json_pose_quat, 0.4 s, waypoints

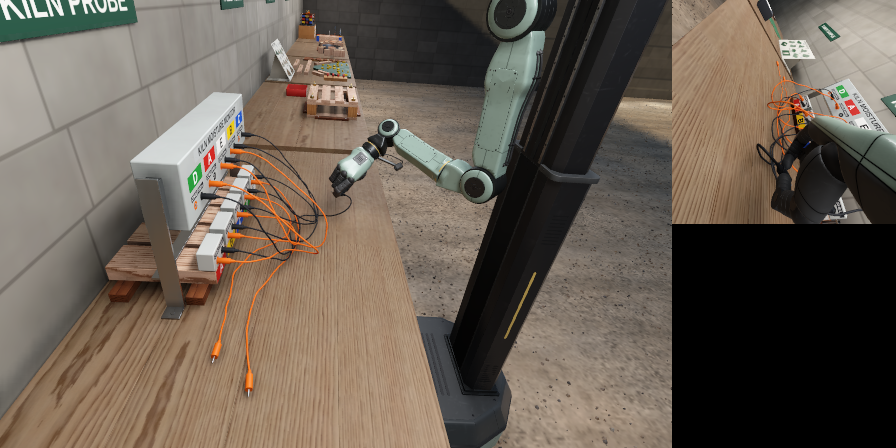R 453 -131 65, 48 -11 -87, 49 85 17, 1, tips 22 41 128, 25 69 131, 8 54 76, -13 52 67. Base. Camera 491 939 622, -3 -85 -53, -100 0 6
{"arm": {"position": [0.453, -0.131, 0.065], "rotation": [0.257, 0.269, 0.928, 0.015], "gripper": 0.001, "thumb": [0.022, 0.041, 0.128], "index": [0.025, 0.069, 0.131], "middle": [0.008, 0.054, 0.076], "ring": [-0.013, 0.052, 0.067]}, "base": [0.000, 0.000, 0.000]}

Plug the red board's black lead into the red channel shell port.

{"arm": {"position": [0.454, 0.002, 0.069], "rotation": [0.266, 0.107, 0.953, 0.097], "gripper": 0.000, "thumb": [0.023, 0.051, 0.124], "index": [0.026, 0.060, 0.126], "middle": [0.008, 0.053, 0.076], "ring": [-0.013, 0.052, 0.068]}}
